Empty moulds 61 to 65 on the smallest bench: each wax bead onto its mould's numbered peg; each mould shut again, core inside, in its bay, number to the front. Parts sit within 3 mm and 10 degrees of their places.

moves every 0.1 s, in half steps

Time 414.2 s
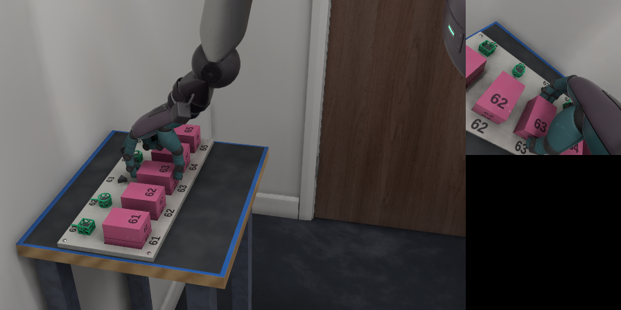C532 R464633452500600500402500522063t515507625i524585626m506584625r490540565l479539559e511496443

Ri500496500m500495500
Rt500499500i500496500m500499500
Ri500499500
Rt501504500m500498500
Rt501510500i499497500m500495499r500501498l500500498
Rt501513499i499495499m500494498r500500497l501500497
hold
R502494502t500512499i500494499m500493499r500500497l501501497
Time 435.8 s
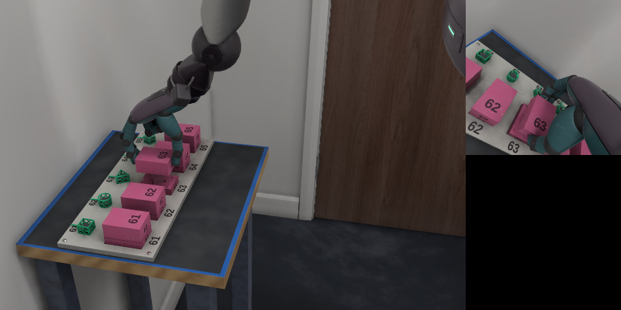C532 R464626453500600500402500522056t514511624i524581625m507582625r490542556l478541551e513490443

R504510498
R504510500
R502510500
R502510502
R502510502
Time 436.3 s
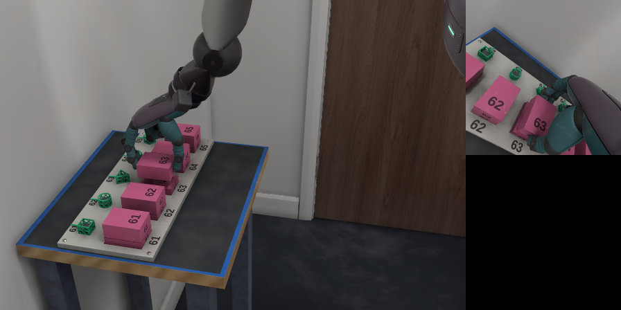C532 R465629452500600499402500522056t514511624i524581625m507582625r490542556l478541551e513492444

R502510502
R502510500
R502510500
R502510500
R502510500
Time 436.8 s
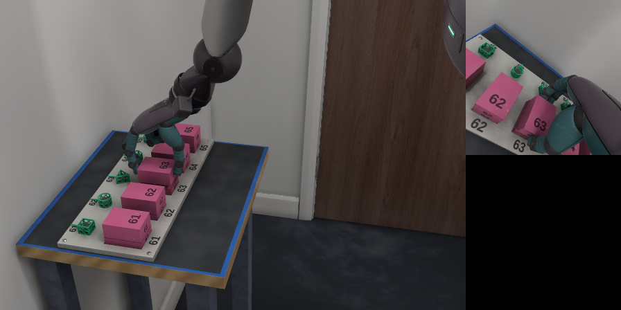C532 R465632452500600499402500522056t514511624i524581625m507582625r490542556l478541551e512494444

R502510500
R502510500
hold
hold
hold
R504500500t501506500i500497500m500498500
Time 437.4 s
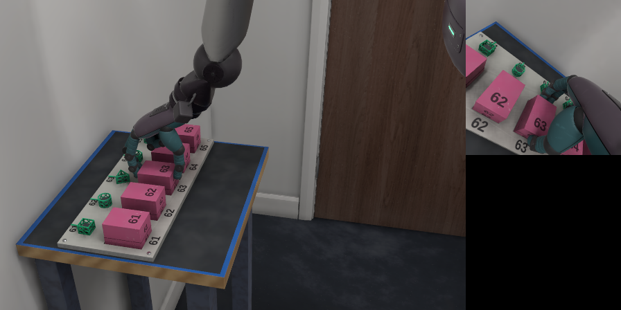C532 R465633452500600499402500522056t514511624i524581625m507582625r490542556l478541551e512496444

R506500500t500499500i500499500m500499500
Rt500498500i500502500m500502500
R506498500t500499500i500501500m500501500
R506490500t500498500i500502500m500502500
R504480500t500495500i500505500m500505500r500500501l500500501
